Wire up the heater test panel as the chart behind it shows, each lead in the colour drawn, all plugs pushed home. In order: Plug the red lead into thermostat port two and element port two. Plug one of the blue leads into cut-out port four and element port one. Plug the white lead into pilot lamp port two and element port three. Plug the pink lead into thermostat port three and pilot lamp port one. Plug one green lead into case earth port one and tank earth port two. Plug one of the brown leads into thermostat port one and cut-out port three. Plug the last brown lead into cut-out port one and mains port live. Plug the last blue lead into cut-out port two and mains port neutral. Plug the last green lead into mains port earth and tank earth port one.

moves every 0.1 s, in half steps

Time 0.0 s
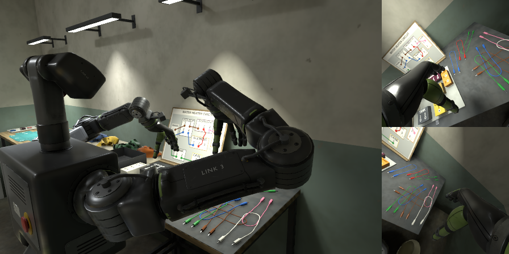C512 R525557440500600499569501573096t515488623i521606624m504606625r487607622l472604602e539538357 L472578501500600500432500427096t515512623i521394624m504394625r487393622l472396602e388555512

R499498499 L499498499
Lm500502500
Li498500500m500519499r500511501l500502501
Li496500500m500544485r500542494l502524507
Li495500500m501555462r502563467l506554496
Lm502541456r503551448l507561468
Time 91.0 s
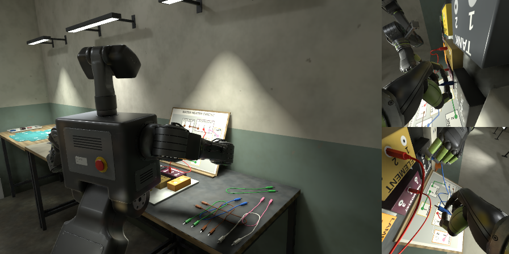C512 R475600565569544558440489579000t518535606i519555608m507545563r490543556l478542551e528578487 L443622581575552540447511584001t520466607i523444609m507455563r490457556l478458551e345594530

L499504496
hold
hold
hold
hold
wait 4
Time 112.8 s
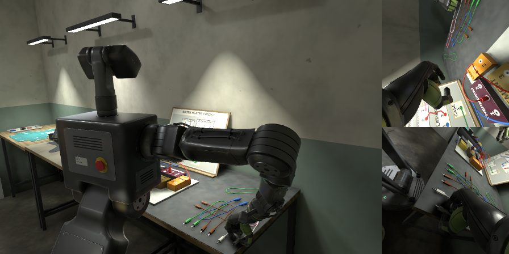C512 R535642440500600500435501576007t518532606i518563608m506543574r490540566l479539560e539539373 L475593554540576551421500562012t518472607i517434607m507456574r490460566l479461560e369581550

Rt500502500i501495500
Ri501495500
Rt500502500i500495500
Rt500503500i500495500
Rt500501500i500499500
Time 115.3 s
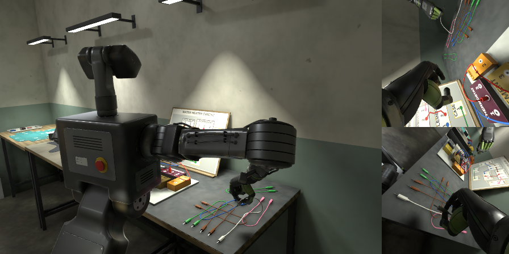C512 R543614461512599510435500576000t518535606i519556608m507545562r490543556l478542551e538536372 L475593554540576551421500562012t518472607i517434607m507456574r490460566l479461560e369581550

R522446566510500487500
R519444566510500487500
R519438561511500486500
R517430554511498486500
R512424539511498486500
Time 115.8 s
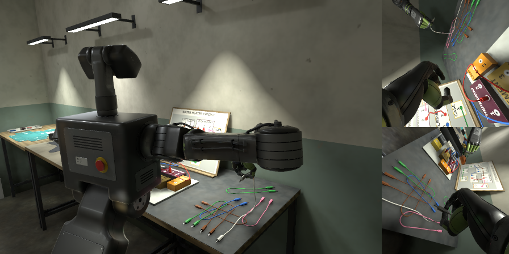C512 R549597478523595520434500575000t518535606i519556608m507545562r490543556l478542551e544539378 L475593554540576551421500562012t518472607i517434607m507456574r490460566l479461560e369581550

R506416528513500487500
R502410516513500487500e496506493
R499410504511500486500e493508490
R497410500511500486500
R496410499510498487500
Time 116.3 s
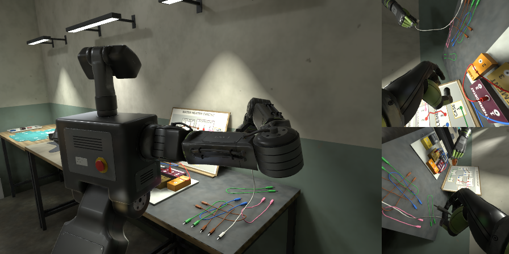C512 R550572481535589531434500575000t518535606i519556608m507545562r490543556l478542551e543541377 L475593554540576551421500562012t518472607i517434607m507456574r490460566l479461560e369581550

R497410497510498487500
R497408500511500489500
R497408500511500489500
R497410500511500486500
R497410500511500486500
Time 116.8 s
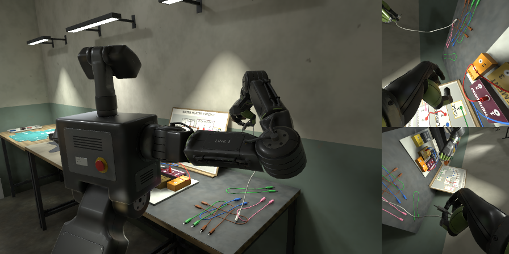C512 R550550481544581539434500575000t518535606i519556608m507545562r490543556l478542551e546542379 L475593554540576551421500562012t518472607i517434607m507456574r490460566l479461560e369581550

R497410500510500487500
R497410500510500487500t501512495i503487492
R497410500511500489500
R499408499513500487500e543508587
R499408499511500486500e539498592
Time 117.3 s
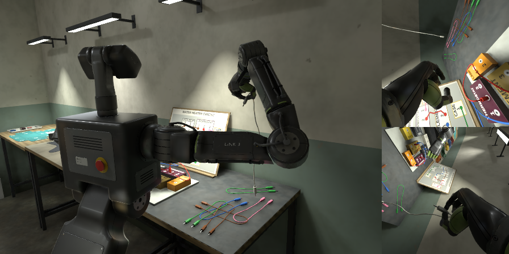C512 R551522481553570548433499574000t517535606i519556608m507545562r490543556l478542551e556545397 L475593554540576551421500562012t518472607i517434607m507456574r490460566l479461560e369581550

R497408500511500486500e531478592
R496410499510500487500 L497498500
R496410499510500487500
R496408499513500487500e503450559
R497410497513500487500e495444534
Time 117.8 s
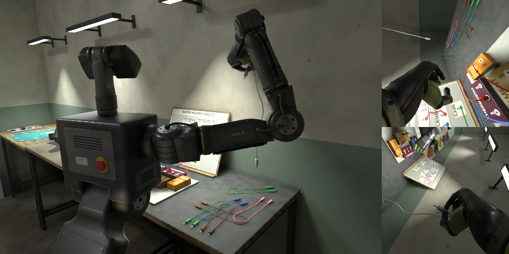C512 R551497482560558555433499574000t517535606i519556608m507545562r490543556l478542551e561536419 L475593554540576551421500562012t518472607i517434607m507456574r490460566l479461560e369581550

R497414497510500487500e490444518
R497430497508500489500e489452514
R496452499507500493500
R497476500
hold
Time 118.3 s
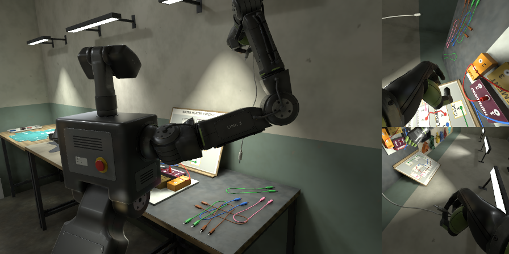C512 R551483482564551558433500574000t517535606i519556608m507545562r490543556l478542551e559525423 L475593554540576551421500562012t518472607i517434607m507456574r490460566l479461560e369581550

hold
hold
hold
hold
hold
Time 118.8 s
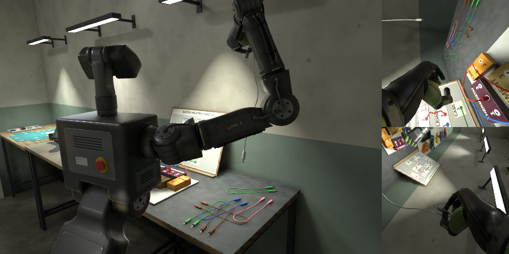C512 R551483482564550558433500574000t517535606i519556608m507545562r490543556l478542551e559525423 L475593554540576551421500562012t518472607i517434607m507456574r490460566l479461560e369581550

hold
hold
R494496497
hold
hold
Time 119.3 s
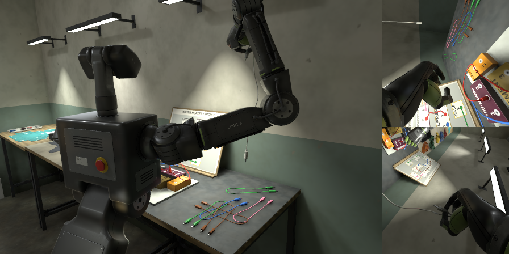C512 R551483482564550558433500574000t517535606i519556608m507545562r490543556l478542551e559525423 L475593554540576551421500562012t518472607i517434607m507456574r490460566l479461560e369581550

Rt501511495i503487490
hold
hold
hold
hold
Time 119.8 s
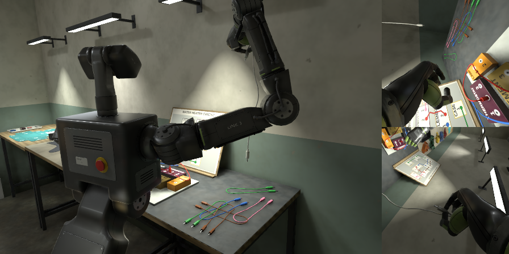C512 R551483482564550558433500574000t517535606i519556608m507545562r490543556l478542551e559525423 L475593554540576551421500562012t518472607i517434607m507456574r490460566l479461560e369581550

hold
hold
hold
hold
hold
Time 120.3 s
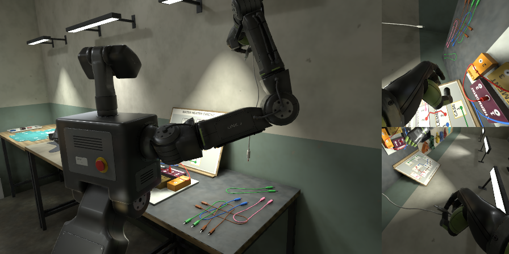C512 R551483482564550558433500574000t517535606i519556608m507545562r490543556l478542551e559525423 L475593554540576551421500562012t518472607i517434607m507456574r490460566l479461560e369581550

hold
hold
hold
hold
hold
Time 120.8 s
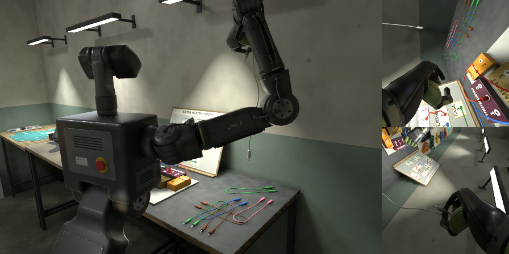C512 R551483482564550558433500574000t517535606i519556608m507545562r490543556l478542551e559525423 L475593554540576551421500562012t518472607i517434607m507456574r490460566l479461560e369581550

hold
hold
hold
hold
hold
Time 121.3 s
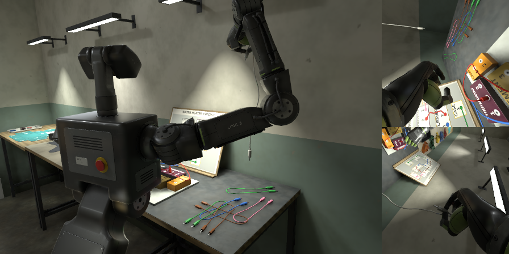C512 R551483482564550558433500574000t517535606i519556608m507545562r490543556l478542551e559525423 L475593554540576551421500562012t518472607i517434607m507456574r490460566l479461560e369581550

hold
hold
hold
hold
hold
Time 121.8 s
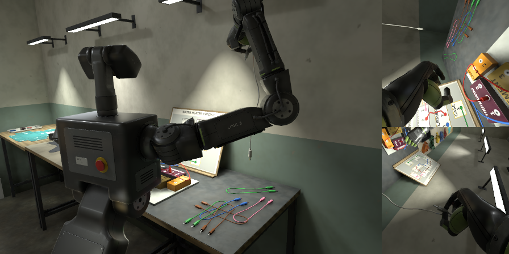C512 R551483482564550558433500574000t517535606i519556608m507545562r490543556l478542551e559525423 L475593554540576551421500562012t518472607i517434607m507456574r490460566l479461560e369581550

hold
hold
hold
hold
hold
hold
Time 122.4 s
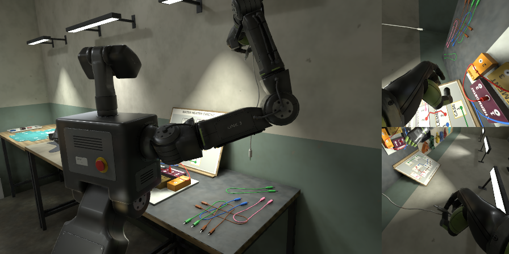C512 R551483482564550558433500574000t517535606i519556608m507545562r490543556l478542551e559525423 L475593554540576551421500562012t518472607i517434607m507456574r490460566l479461560e369581550

hold
Rt502511496
hold
hold
hold
R490498502500498500500 L499498499496498504500
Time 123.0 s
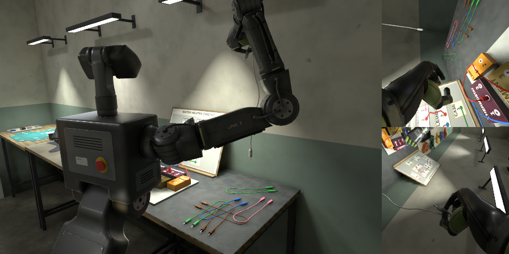C512 R551483482564550558433500574000t518535606i519556608m507545562r490543556l478542551e559525423 L475593554540576551421500562012t518472607i517434607m507456574r490460566l479461560e369581550

R483498506499494501500t501509496i502488491e499496496 L499500499490498510500
R476498513497492503500e497492494 L500502500483498514500
R470498516496492504500i502488492e497490506 L501502499478496517500
R463496517496490504500t502508497e497488517 L501502499476496519500
R462498519496488504500i501489492 L501502499476496519500
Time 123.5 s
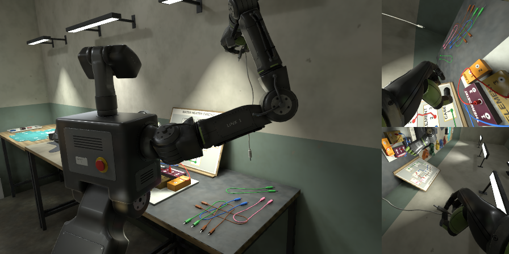C512 R544483485558554561428500569000t518535606i519555608m507545562r490543556l478542551e558523424 L475594554527589538420500559012t518472607i517434607m507456574r490460566l479461560e375578553

R456510522494488506500t501508497 L500502497473496519500
R451526525492486506500 L501500496473496519500
R442544530492482506500 L501502499475496520500
R437558536490480507500 L501502499475496520500
R434566539489480509500 L501502499475496517500
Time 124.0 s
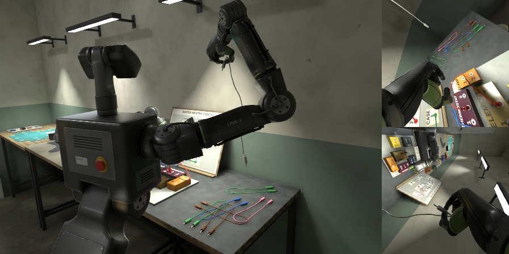C512 R530493493546562564418500558001t518535607i519555608m507545562r490543556l478542551e559525429 L475596552509599514417500556012t518472607i517434607m507456574r490460566l479461560e384575554

R431568539490480507500 L500502497478496514500
R431568536489480506500e507526515 L499502499483496511500
R435566535489480506500e504524524 L499500499490498507500
R442566530489482506500e506530528
R451568527492484506500 L499498499499500501500
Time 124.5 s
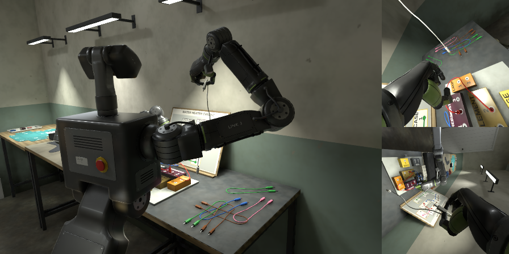C512 R514511502531570564410501543001t518535607i519555608m507545562r490543556l478542551e561532435 L475596551500600500416500554012t518472607i517434607m507456574r490460566l479461560e389574555

R458568523493488504500
R465568519493490501500
R468564516493490501500
R469560514494490503500
R476544513497492503500
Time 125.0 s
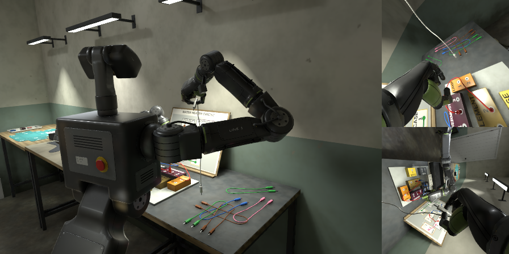C512 R503531508522575562406501533001t518535607i519555608m507545562r490543556l478542551e562541438 L476596551500600500416500555012t518472607i517434607m507456574r490460566l479461560e389574555

R483530509
R492530506499498499500
R500540506
R504550507
R506560511
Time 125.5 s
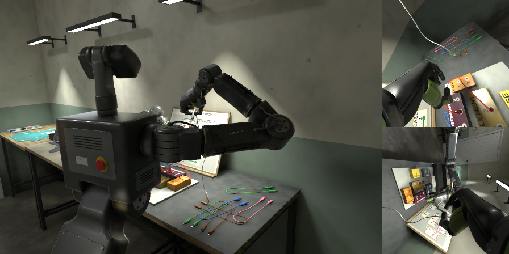C512 R501544511520576561405501530001t518535607i519555608m507545562r490543556l478542551e562547436 L475596551500600500416500554012t518472607i517434607m507456574r490460566l479461560e389574555

R509562520e504530473
R514560531
R526550548
R535538565
R539532575
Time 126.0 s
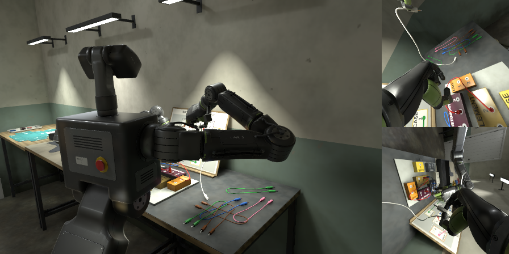C512 R507559522520576561405500530001t518535607i519555608m507545562r490543556l478542551e562555435 L475596551500600500416500554012t518472607i517434607m507456574r490460566l479461560e389574555

R540532576500500500500
R539532575
R540534573499500501500
R539540572496500501500
R537546570493500501500
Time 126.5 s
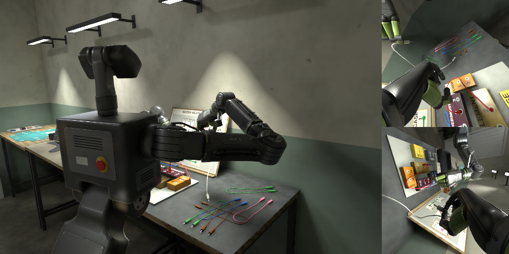C512 R518570544519578559405500530001t518535607i519555608m507545562r490543556l478542551e560561447 L476596551500600500416500555012t518472607i517434607m507456574r490460566l479461560e389574555

R536556569492500503500
R536562566489500503500e481514551
R535566562486500503500
R532566559484500504500
R529566556485502507500
